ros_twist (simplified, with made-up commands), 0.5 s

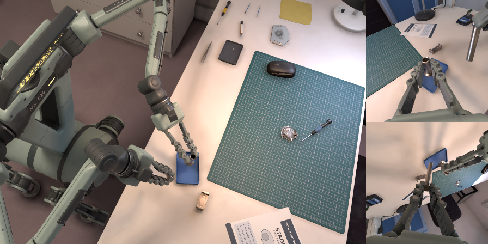R 561 -92 156, 49 31 -81, 20 87 45, 14. L 592 28 80, 73 -41 -55, -47 -88 4, 19. Camera 666 -376 1010, -13 47 -87, 93 37 6

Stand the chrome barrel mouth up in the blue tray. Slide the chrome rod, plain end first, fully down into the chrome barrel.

right_twist: {linear: {x: 0.000, y: 0.006, z: -0.001}, angular: {x: -0.03, y: -0.08, z: 0.07}}
right_gripper: {position: 0.000}
left_twist: {linear: {x: -0.010, y: -0.015, z: -0.030}, angular: {x: -0.10, y: -0.35, z: -0.09}}
left_gripper: {position: 0.000}
